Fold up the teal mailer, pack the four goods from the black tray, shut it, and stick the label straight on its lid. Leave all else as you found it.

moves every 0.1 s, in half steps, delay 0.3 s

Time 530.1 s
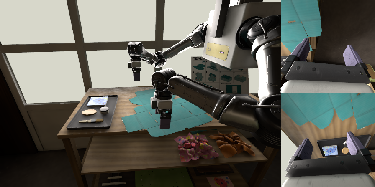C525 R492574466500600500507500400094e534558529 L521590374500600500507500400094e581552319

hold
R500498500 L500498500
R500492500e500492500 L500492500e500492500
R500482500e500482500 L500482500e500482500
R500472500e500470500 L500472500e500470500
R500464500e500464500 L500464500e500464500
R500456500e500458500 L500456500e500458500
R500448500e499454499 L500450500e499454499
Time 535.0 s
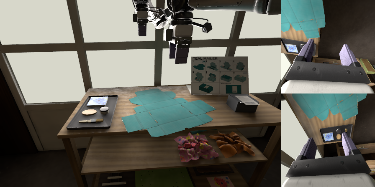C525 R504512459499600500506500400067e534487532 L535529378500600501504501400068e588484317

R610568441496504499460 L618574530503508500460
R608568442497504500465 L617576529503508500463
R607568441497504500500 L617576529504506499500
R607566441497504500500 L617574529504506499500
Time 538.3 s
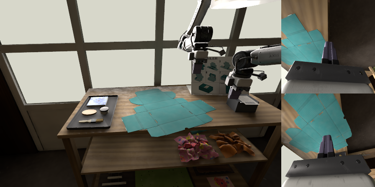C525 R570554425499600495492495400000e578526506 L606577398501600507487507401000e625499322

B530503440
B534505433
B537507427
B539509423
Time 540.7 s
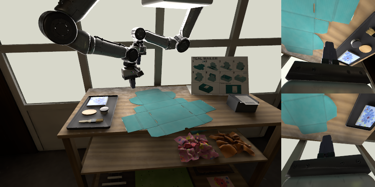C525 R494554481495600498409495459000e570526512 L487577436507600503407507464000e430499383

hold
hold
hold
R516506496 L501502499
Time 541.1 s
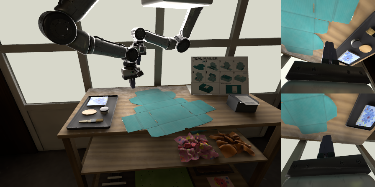C525 R494554481495600498409495459000e570526512 L487577436507600503407507464000e429499384

R537512495 L501504499
R571526490500502500500 L504506499
R598536486 L503506500
R619544482500502500500 L506508500
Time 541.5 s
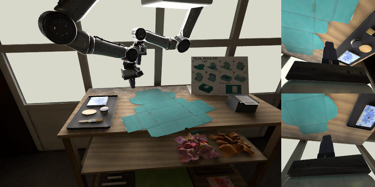C525 R496555480495600498409495459000e571526512 L487577436506600503407507464000e429499384

R629546481499502501500e629494506 L507510499
R635546481499504501500e631484506 L507512499
R635546481e630476505 L506514497
R633548479500502500500e626468500 L506516497
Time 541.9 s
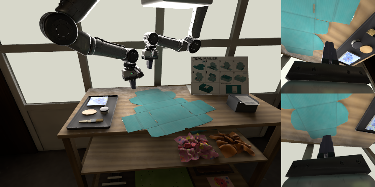C525 R516562478495600498408495460000e589528512 L488579436507600503407507464000e430499384

R632548481500502500500e620460500 L509516497
R632546481e615452500 L507514499
R630546479499502501500e605446499 L506512500500502500500
R623544481499504501500e593446499 L503510500
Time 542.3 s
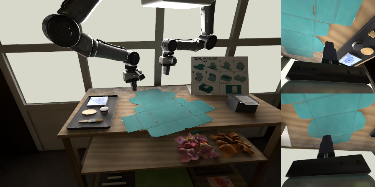C525 R544572474494600498408494462000e616524513 L489582435507600503407507464000e431501384

R612540483e576450498 L503508500
R584528488
R554518492 L501502499
R523508497 L500502500
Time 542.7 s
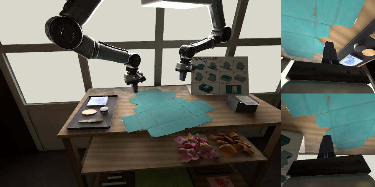C525 R570581470493600498407493464000e637513513 L491584435507600503407507465000e433503384

hold
hold
hold
R511508497 L495508489
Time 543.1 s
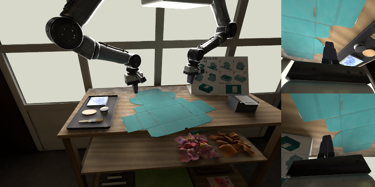C525 R580585469493600498407493464000e645507513 L491585435507600503407507465000e433503384

R528518492501500499500 L483518474500500503500
R555536482501500496500 L468536450499500504500
R577550476503500494500 L456550431499500504500
R597562470503500494500e523488481 L446562413497500506500
R604566466502500493500e519490479 L441566407498500507500
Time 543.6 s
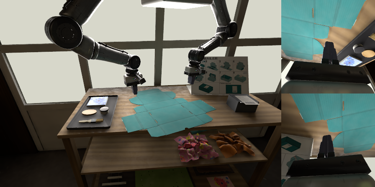C525 R582586468494600498407493464000e646507512 L490586433506600503407507465000e433502383

R602566468502500493500e513496473 L442566409498500507500
R592566472503500494500e507502470 L447564417497500506500
R564566480501500496500 L464566443497498506500
R535564491 L481566471
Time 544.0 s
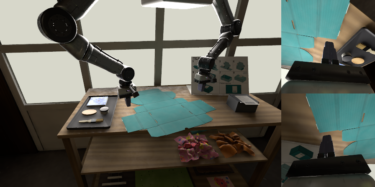C525 R601598463498600500407498464000e651505508 L479598417502600501406502465000e432497378

R511558500 L493560493
R503548500 L499548499
R499532499 L503530500
R500518500 L500516500
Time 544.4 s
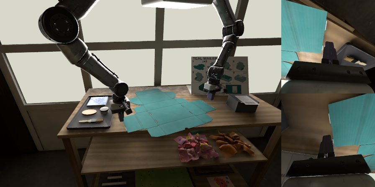C525 R615612459501600501407501464000e650507502 L472612404498600500407498464000e435499376

R500510500 L499510501
R497508500 L500510500
hold
hold
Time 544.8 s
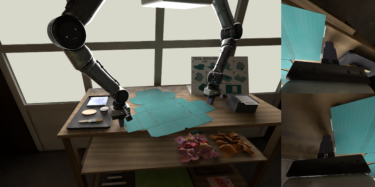C525 R615620459501600501407501464000e647510499 L472619404498600500407498464000e439503378

R497504500 L503504500
R497502500 L503502500
R494502497 L507500502
R490502496 L510500502
R486502494 L513500504
R483502494 L511500503e501506507
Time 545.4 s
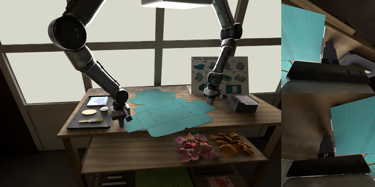C525 R615620459501600501407501464000e647510499 L472620404498600500407498464000e439503378

R485502496 L511500503
R486500497 L510500504
R487496496 L511494503
R486488497e498500507 L513486504
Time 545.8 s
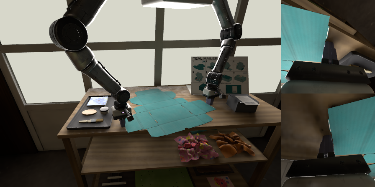C525 R614620458501600501407501464000e646511499 L474620404498600500407498464000e440504379

R485474496e504494510 L513474504
R483464494e510490510 L517466506
R477460491 L524460507
R475460491 L527460507
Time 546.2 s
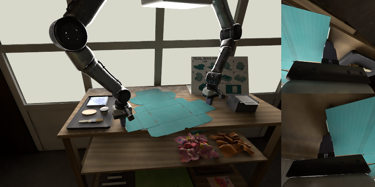C525 R613619458502600501407503464000e646511499 L474619404497600499407497464000e439504379

R472462488 L530462510
R469468488 L532470510
L524484507
R486500494 L514500503
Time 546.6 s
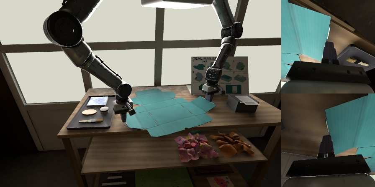C525 R611611457503600501407503464000e649508501 L475611405497600499407496464000e436500376

R500518500 L501518499
R508530503 L492532494
R513538504 L489538494
R513536504 L489536494
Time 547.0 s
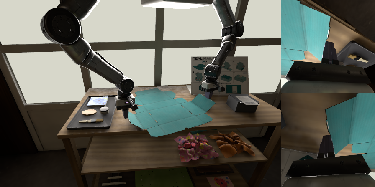C525 R609607456503600502407503464000e649508502 L478607406497600499407497464000e436499375

R515528504 L486528494
R520518506e496500504 L482518493
R518494507 L482494493
R504472507 L491472503
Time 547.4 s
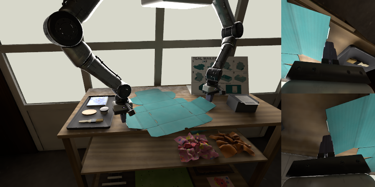C525 R612614458502600501407502464000e648509500 L474614405498600500407498464000e437501377

R471458517 L511458531
R436458532 L527458565e487504518
R403474552 L541472600e501530538
R385490559 L548490621
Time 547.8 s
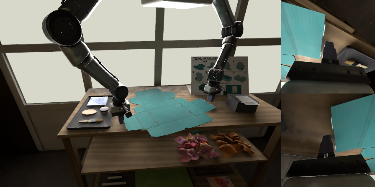C525 R615613459501600501407501464000e649507502 L472613404498600500407498464000e436499376

R380500572e440534539 L546502631
R391504586e440528547 L529504636
R405506606e445516556 L504506641
R423508613e455506557 L484506638
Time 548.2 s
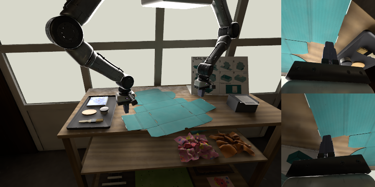C525 R597607467501600501407501464000e645509508 L479607422498600500407498464000e436504383

R438508616e461498557 L471508628
R449508608e464496552 L470508616
R462504579 L476506585
R477504551 L485504554
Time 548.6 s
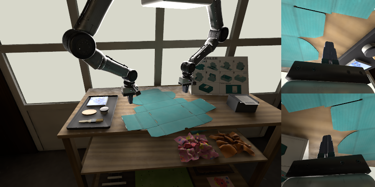C525 R577608487501600501407501464000e634513519 L481608450498600500407498464000e439514399

R490502521 L493502521
hold
hold
hold
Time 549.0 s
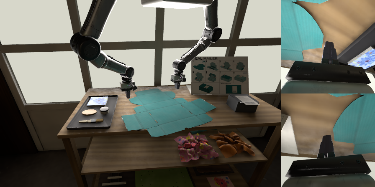C525 R569609504501600501407501464000e628512527 L476609469498600500407498464000e440518412

hold
R500516500 L500514500
R500532500501500499500 L500530500
R500542497 L500542500
R500542497 L500542500
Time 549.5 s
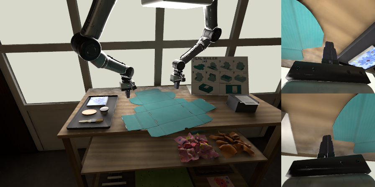C525 R568610505501600501407501464000e628512527 L475609469498600500407498464000e440518412

R500532500 L500532500
R497520500 L503520503
R496508499 L506508503
R492504497 L508502503
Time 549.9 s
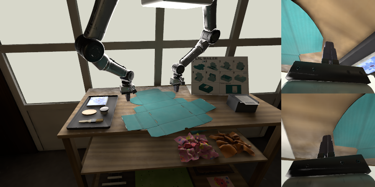C525 R568617505502600501407502464000e624516524 L475617469498600500407498464000e443520414

R487502496 L511500503
R486500494 L510500504
R483502494 L508500503
R483500494499500501500 L511498503
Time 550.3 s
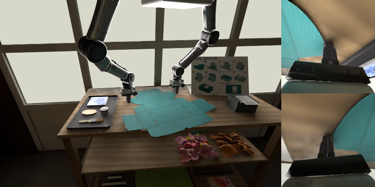C525 R568620505502600501407502464000e623517523 L476620470498600500407498464000e445521416

R483496494 L513494504
R482490493 L513490504
R482482493e498496510 L514482506
R482474493 L517474506
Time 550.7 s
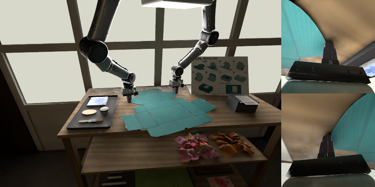C525 R567620505503600502407504464000e622517523 L477620470497600499407497464000e446522416

R479470493 L521470507
R476468493 L524468507e490494498
R475470491 L525472509
R475474491 L524476507
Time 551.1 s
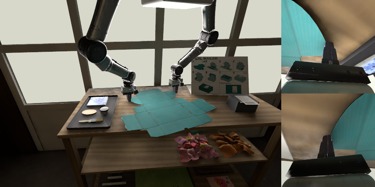C525 R566617504504600502407504464000e622516524 L477616470496600499407496464000e445521415

R479486493 L520488506
R485498496 L514500503
R493512498 L507514502
R500522500 L500522500
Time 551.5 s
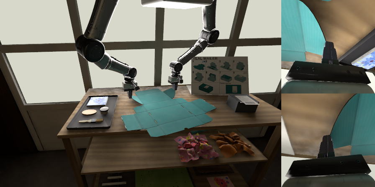C525 R564611504504600502407504464000e624515525 L479611471496600499407496464000e443520414

R501528501 L497528497
R504526501 L496526499
R508518503 L490518496
R514510506 L486510494
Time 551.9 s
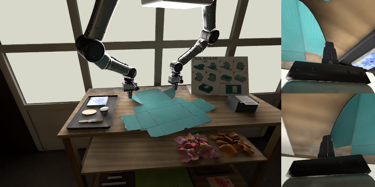C525 R565613504503600501407504464000e624515525 L478612471497600499407497464000e443520415

R514504506
L494502497
hold
hold
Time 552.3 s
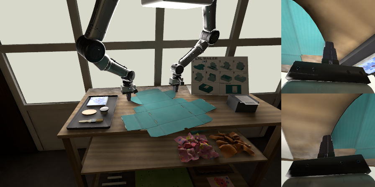C525 R567617505502600501407502464000e624516524 L476616470498600500407498464000e443520415

R500510497499502504500 L499512501501502496500
R499520496498502507500 L500522500502502493500
R493518493498500507500 L507518502502502493500
R483506494497500506500 L515506504503500494500
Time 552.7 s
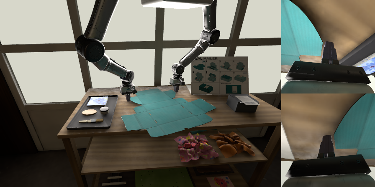C525 R568617505502600501407502464000e625515524 L475616470498600500407498464000e443520414

R482492495499500504500 L515494507503500494500
R486484497499500504500e501496510 L514484506501500496500
R482472493e503494511 L518472507
R476466493e501494510 L523466509500500497500
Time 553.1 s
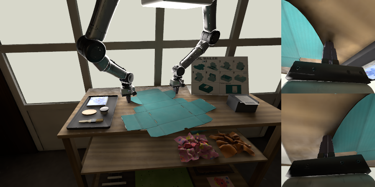C525 R567620504497600499407497465000e624517523 L477619470503600501406503465000e444521415

R470462490e498496507 L530466510
R466466488 L532468510
R462470487 L538472513
R458476485 L541476513
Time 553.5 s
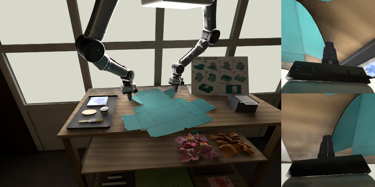C525 R565615503496600499407496465000e625515525 L479614471504600502407504465000e443520414

R452482482499500504500 L546480516501502496500
R448486481499500504500 L551484518501500496500e517512517
R447492479497500506500 L555492519501500496500
R444502479497500506500 L558502519502500493500
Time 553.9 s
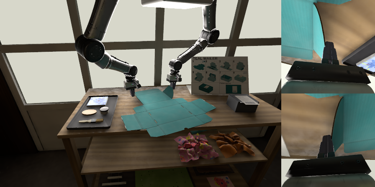C525 R559608501496600499407496465000e623515525 L485608473505600502407505465000e443520414

R448516481498500507500 L553516518502500493500
R449526482498500507500e458520485 L549526516502500493500
R458534485497500508500e461516488 L541534513503502492500
R469536488497500508500 L532538510
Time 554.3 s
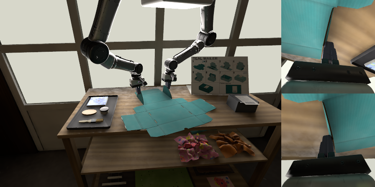C525 R548606497492600497407492465000e617519523 L495606477508600503407509465000e448523417

R479532493 L523532506503500494500
R490524496 L514524503
R494518497499500501500 L506516500
R497512500 L503512500500500497500
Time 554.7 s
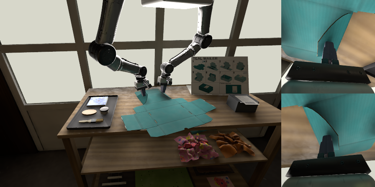C525 R539613494487599495407486465000e610523520 L504613480513599505407514466000e455526421

L501508501
R500502500
R500502500
hold
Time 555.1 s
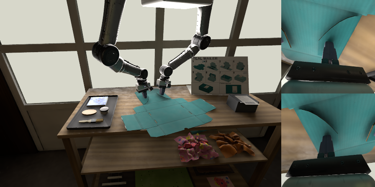C525 R537617493486599494408485465000e607524518 L506616481515599506407516466000e458527423

hold
hold
hold
hold
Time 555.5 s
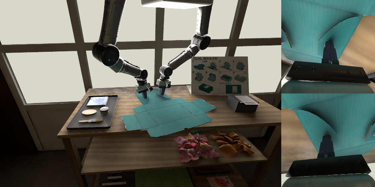C525 R537617493486599494408485465000e607524518 L506617481516599506408517466000e458527423

hold
hold
L500500500
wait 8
R506488503 L494488497500500503500
R513474504503500497500 L487474496499500504500
R530458510503500494500 L470458490497500508500
